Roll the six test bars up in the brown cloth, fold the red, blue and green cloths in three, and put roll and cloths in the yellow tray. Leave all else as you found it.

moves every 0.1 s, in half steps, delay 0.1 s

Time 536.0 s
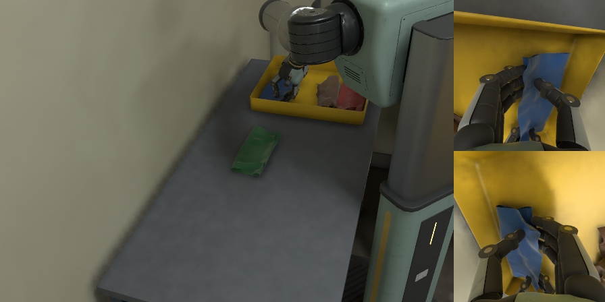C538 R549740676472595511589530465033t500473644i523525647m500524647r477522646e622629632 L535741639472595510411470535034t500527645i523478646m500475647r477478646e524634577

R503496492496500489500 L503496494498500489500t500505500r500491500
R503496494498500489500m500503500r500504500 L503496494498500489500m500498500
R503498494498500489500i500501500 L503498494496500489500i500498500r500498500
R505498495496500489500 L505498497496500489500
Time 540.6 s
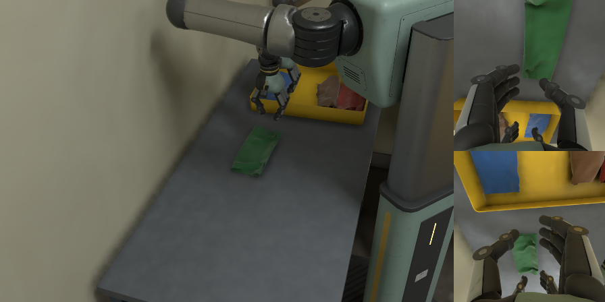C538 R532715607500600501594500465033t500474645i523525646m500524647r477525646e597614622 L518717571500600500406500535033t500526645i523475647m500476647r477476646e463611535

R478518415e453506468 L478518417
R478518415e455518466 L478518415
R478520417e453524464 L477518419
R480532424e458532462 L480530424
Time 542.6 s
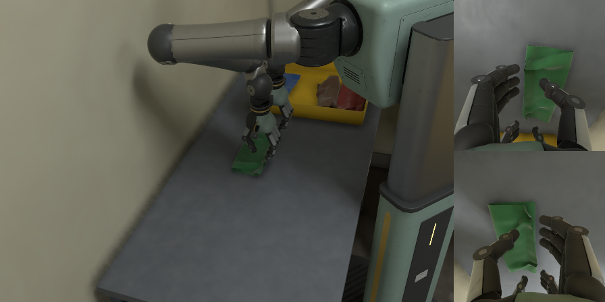C538 R523731581500600501594500465033t500473645i523525646m500524647r477525646e582625609 L510732544500600499406500535033t500526645i523475647m500476647r477476646e455622513

R504516511 L504512490498500498500
R504520513499500496500 L504516487499500496500
R503522517499500496500 L505516485e496520475
R504522515 L505516485498500498500e498524477
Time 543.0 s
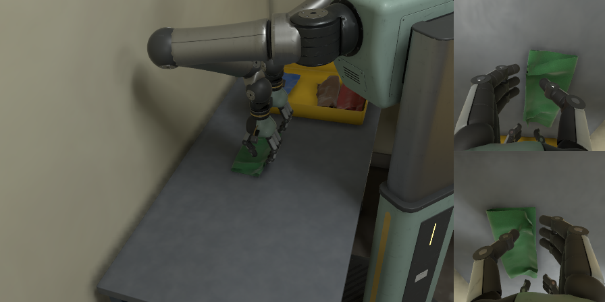C538 R524736584504600499594496465033t500473645i523525646m500524647r477525646e582628608 L510735541502600499406503535033t500526645i523475647m500476647r477476646e455624510

R508522514498500498500 L505516485499500496500e500518478
R510522512 L504516487e499514480
R515522507500500498500 L503518492500500498500e500516486
R520520501 L505520497
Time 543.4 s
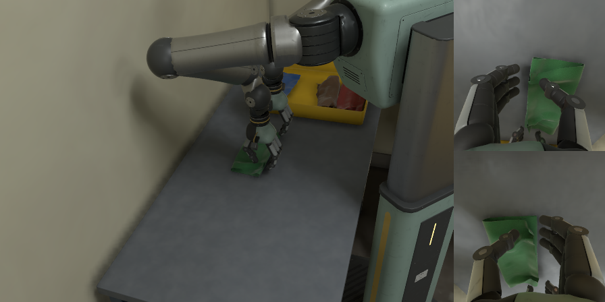C538 R525740586505600498594495465033t500474645i523525646m500524647r477525646e582631608 L511739539504600498406505535033t500526645i523475647m500476647r477476646e455628506

R525514496 L505522497
R527510494 L505520497
R525506496 L504516499
R519504497 L502512498
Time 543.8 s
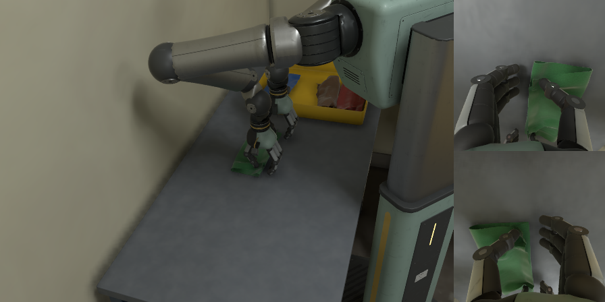C538 R530743585505600499594495465033t500473645i523525646m500524647r477525646e585633610 L511744539505600498406505535033t500526645i523475647m500476647r477476646e455631506

hold
R505500497
hold
hold
R504498501 L501500492
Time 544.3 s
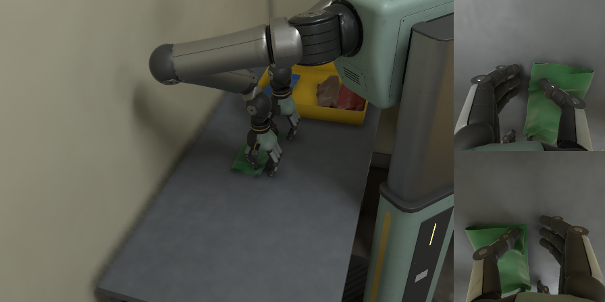C538 R531743585505600499594495465033t500473645i523525646m500524647r477525646e585633611 L511744539504600498406505535033t500526645i523475647m500476647r477476646e455631506

R506498501 L500500486
R508500501t500501500 L499502484
R508500501 L497502481
R508500501 L497500481t500501501
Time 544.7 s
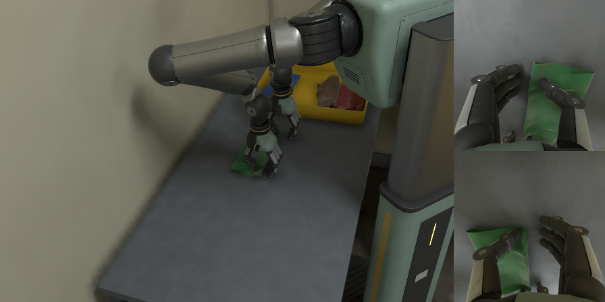C538 R532743585505600499594495465033t500474645i523525646m500524647r477525646e586633611 L510744537504600499406505535032t500526644i523475647m500476647r477476646e455631503

L497500481
R504498501
L501502494
hold
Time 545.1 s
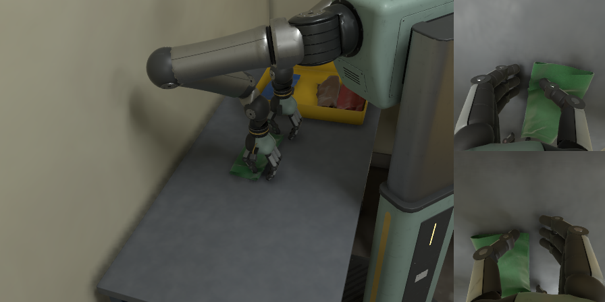C538 R533744586505600499594495465032t500474645i523525646m500524647r477525646e587633612 L510744534504600499406504535032t500526645i523475647m500476647r477476646e454631500

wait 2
R498490500
R492482497
R484478487 Lt500502501
R475482478
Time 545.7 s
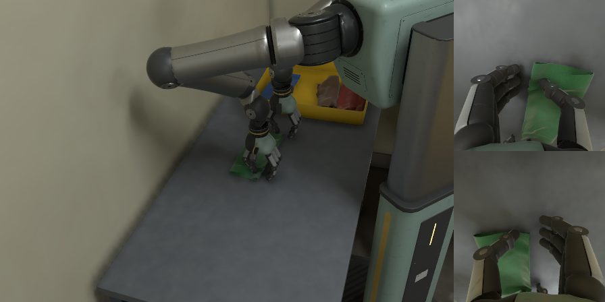C538 R530741585505600499594495465032t500474645i523525646m500524647r477525646e585631611 L510744534504600499406504535032t500526645i523475647m500476647r477476646e454631500

R471490469
R472498463
R473506465 Lt500502500
R478512474
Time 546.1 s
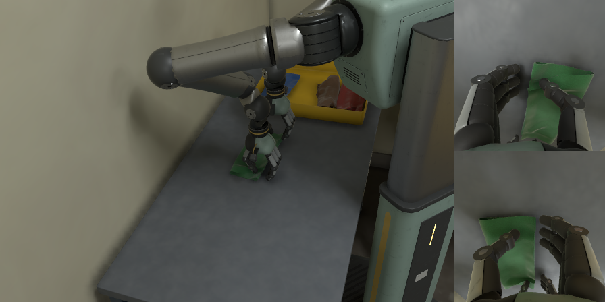C538 R524740578505600498594494465032t500474645i523525646m500524647r477525646e579632604 L510744534504600499406504535032t500526645i523475647m500476647r477476646e454631500

R487518484
R495520493
R500512498
Lt500502501
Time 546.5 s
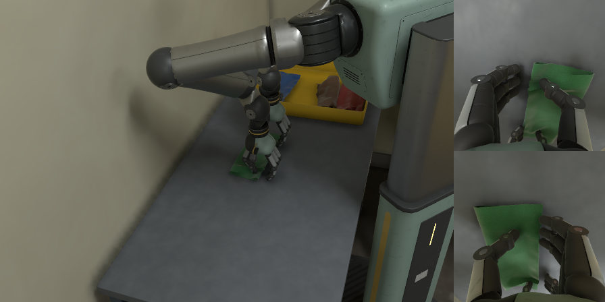C538 R522744576505600499594495465032t500475644i523525646m500524647r477525646e577635601 L510744534504600499406505535033t500526645i523475647m500476647r477476646e454631501

R504502501t500499501
Rt500498501
hold
L499502492
L498502486
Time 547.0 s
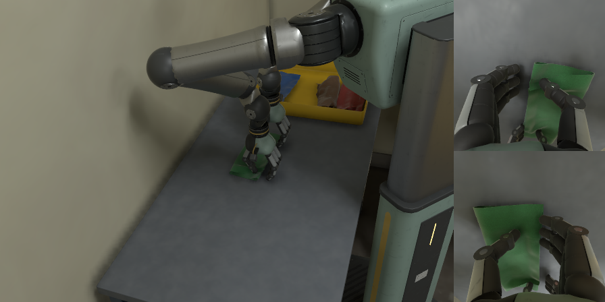C538 R522744576505600499594495465032t500475645i523525646m500524647r477525646e577635601 L509744534504600499406504535033t500526645i523475647m500476647r477476646e454631500

Rt500497501 L499502484
L499502484
L497502481498498502500
Rt500497501 L497502481
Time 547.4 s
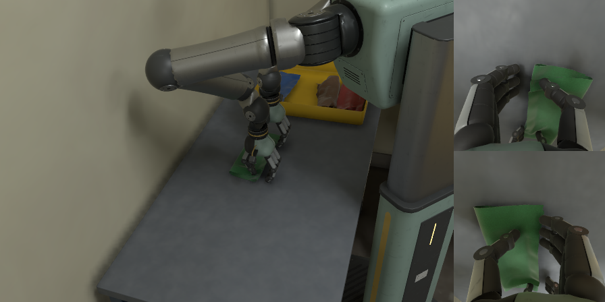C538 R521744575505600498594495465032t500475645i523525646m500524647r477525646e577635601 L508744531503600498406504535033t500527645i523475647m500476647r477476646e454631497

Rt500497501 L499502482500500500500e502506474
Rt500496501 L499502484500500500500e501508470
L498502488
hold
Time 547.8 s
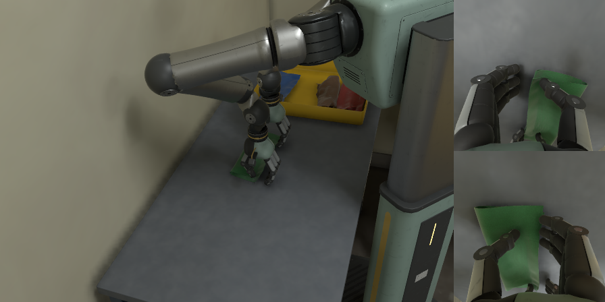C538 R521744575505600498594495465033t500474645i523525646m500524647r477525646e577635601 L508744529503600499406503535033t500527645i523475647m500476647r477476646e454631493

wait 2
Lt500501501
hold
R504500503 L501494496
R504496501500502500500 L500486498500500502500
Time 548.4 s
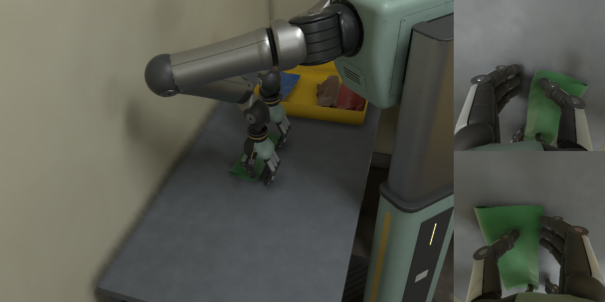C538 R522744575505600498594495465033t500474645i523525646m500524647r477525646e577635601 L508744529503600499406503535033t500527645i523475647m500476647r477476646e454631492

R506490499502502502500 L501484508502502502500t500500499
R506484499501502504500e508500512 L503482521501504504500t500499499
R507486493501506504500t500501500 L503488533499506504500
R510494491501510504500 L502496539500506502500
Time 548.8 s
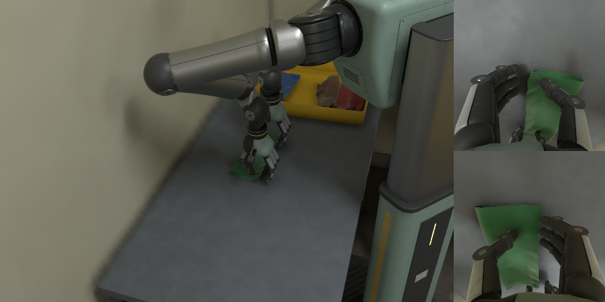C538 R522742575503600499593497464035t500471646i523525646m500524647r477525646e579635603 L507741531501600499407501537034t500527645i523475647m500476647r477476646e454631497

R508504489501508504500t500502499 L500506535500506502500
R506510491502506502500 L502512527502506502500
R505512495 L501516516
R502508498 L501518506
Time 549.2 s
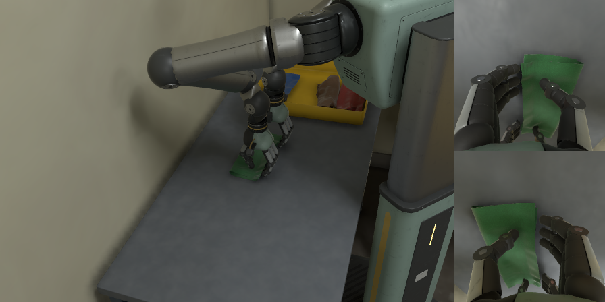C538 R523743574501600500591499459033t500473645i523525646m500524647r477525646e580636604 L507743538500600500409500541033t500527645i523475647m500476647r477476646e455632503

R502504498 L502512498
L502504498
hold
hold
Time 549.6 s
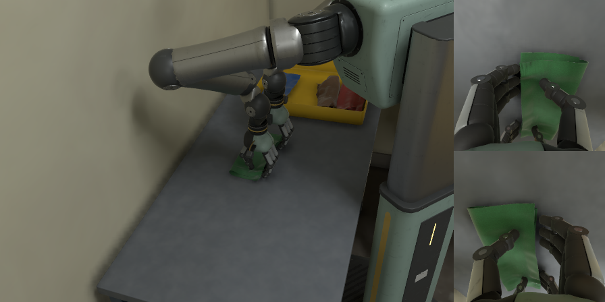C538 R523744573501600500591500459033t500473645i523525646m500524647r477525646e580637603 L507745539499600500409499541033t500526645i523475647m500476647r477476646e455633503

R500500502m500499500r500499500 Li500502500m500501500
Rt500504500i500496500m500496500r500496500 L500502500t500496500i500505500m500505500r500504500
R498498502m500495500r500495500 L498502500i500506500
Ri500496500m500495500 L498502502i500506500m500505500r500504500
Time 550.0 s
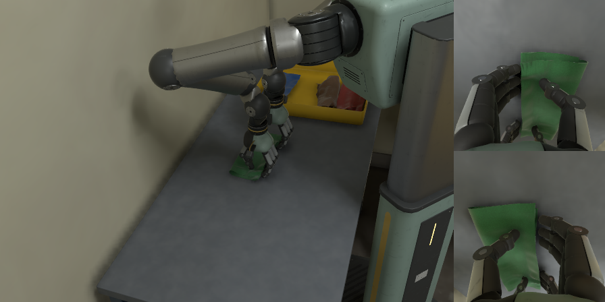C538 R522744574501600500591500459028t500476644i523523646m500522647r477522646e580637603 L507745539499600500409499541028t500525644i523479647m500479647r477478646e455633503

R498500502t500504500i500496500m500495500r500495500 L498502502t500496501i500506500m500505500r500504501
Rt500504500i500496500m500495500r500495500 L498502500i500506500m500505500r500504501
R498500502i500496500m500495500 L498502500t500496501i500506500m500505500r500505500
Rt500504500i500496500m500495500r500495500 L498504500t500496501i500506500m500505500r500506500
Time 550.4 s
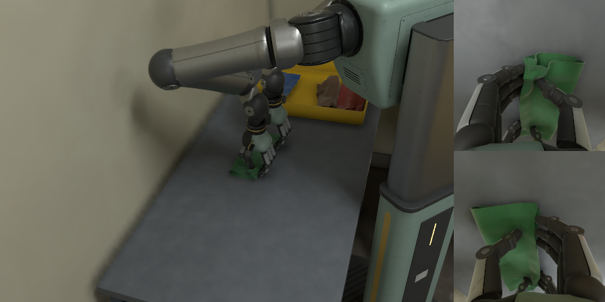C538 R522744574501600500591500459019t500480644i523518646m500516647r477517646e579637603 L506745539499600500409499541019t500521645i523485647m500484647r477482647e455633502

R500498502i500496500m500495500r500495500 L498504500t500495500i500506499m500505500r500506499
R498498502t500503501i500496500m500495500r500495500 L500504500t500495500i500506500m500505500r500506500
R498500502t500504501i500495500m500495500r500495500 L500504500t500495500i500506500m500506500r500506500
R498500502t500504500m500494500r500495500 L500504500i500506500m500506500r500506500
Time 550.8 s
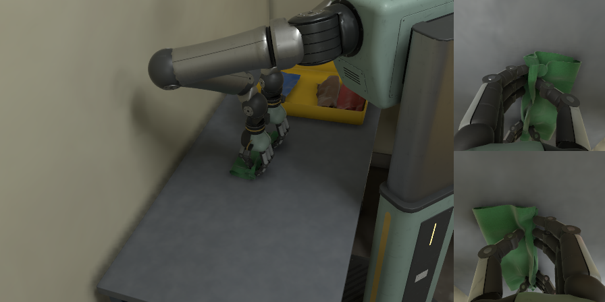C538 R521744575501600500591500459010t500483645i523513646m500511647r477511647e579636602 L505745540499600500409499541008t500515645i523492647m500489647r477489647e455632502

Rt500505500i500495500m500494500r500495500 L498504500t500496500i500506499m500506499r500506499
R500500502t500505500i500495500m500494499r500494500 Lt500501500i500507499m500507499r500507499
R498500502t500505500i500495500m500494499r500494499 L498504500m500506499r500506499
Rt500505500i500495500m500493499r500494499 Li500505500m500506500r500505500
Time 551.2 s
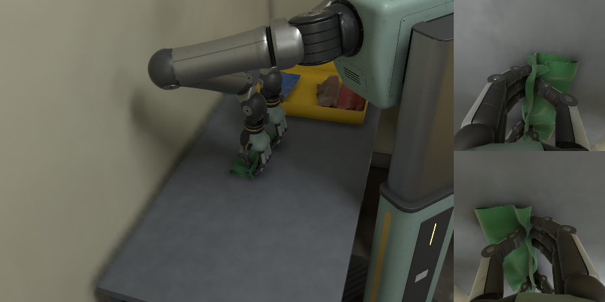C538 R520744575501600500591499459003t500486645i523509647m500507647r477507647e578636602 L504744540499600500409499541004t500515644i523497647m500493647r477495647e455632502

Rt500506499i500495500r500494499 Lm500506500r500505500
Rt500501500i500495500m500493499r500494500 Lt500497499i500502499m500503498r500502499
Rt500501499i500495500m500497499 L498504498t500490497i500505497m500505497r500504497
Rt500505498i500499499m500495498r500498499 Lt500485494i500507496m500508495r500506496
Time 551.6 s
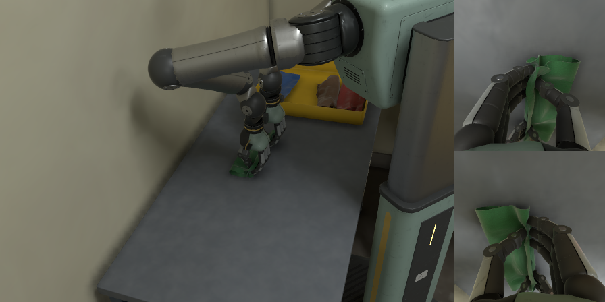C538 R520744575501600500591499459002t500486646i523504647m500506648r477503648e578636601 L504745540499600500409499541002t500515644i523500646m500495647r477498646e455632502

Rt500512495i500497498m500492496r500496497 Lt500485494r500506497
R502502500t500517493i500495497m500489495r500493496
Rt500518492i500494497m500488495r500492496
hold
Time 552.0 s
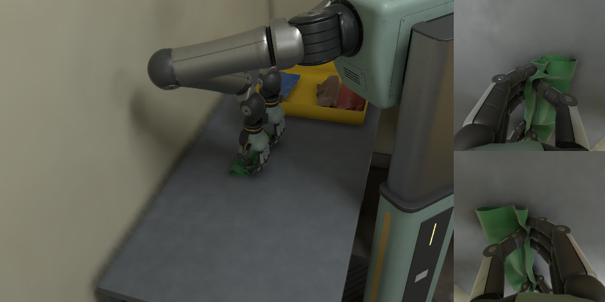C538 R520744575501600500591499459000t500488645i523500645m500506648r477501646e578636601 L504745541499600500409499541000t500512643i523503644m500494647r477500645e455632502

hold
hold
hold
R502492502 L503494496
R502484502 L500484498
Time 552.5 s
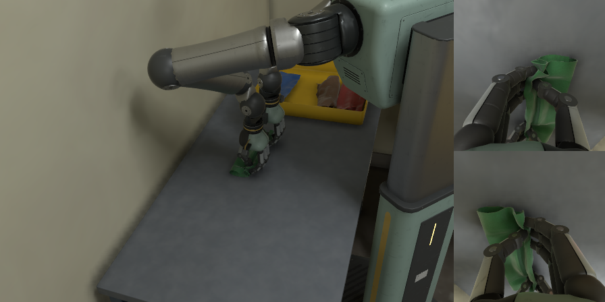C538 R519743575501600500591499459000t500489645i523498644m500507649r477500645e578636602 L504744541500600500409500541000t500511643i523504644m500494647r477500645e455632501

R500472502 L498474500
R498464502 L498464500
R495458503 L496458501
R495460503 L496460501e495474493
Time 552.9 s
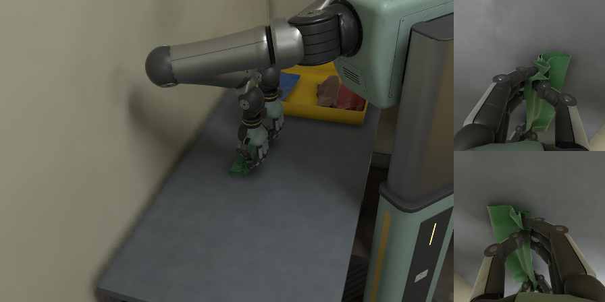C538 R518735576501600500591500459000t500490645i523497643m500507649r477499645e578632603 L502736541500600500409500541000t500511643i523505644m500494647r477500645e454628500

R498468502 L496468499
R500478502 L496478499
R500488502 L498488500
hold
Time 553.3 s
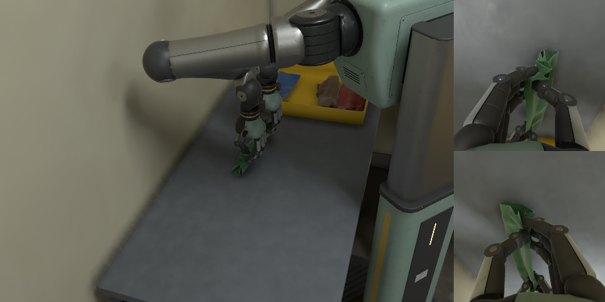C538 R517732576501600500591499459000t500490645i523497643m500507649r477499645e578629603 L501732541500600500409500541000t500511643i523505644m500494647r477500645e453625498

R502498500
hold
R504496501 L502496498
R502488502 L502488498
R499478504 L500478502
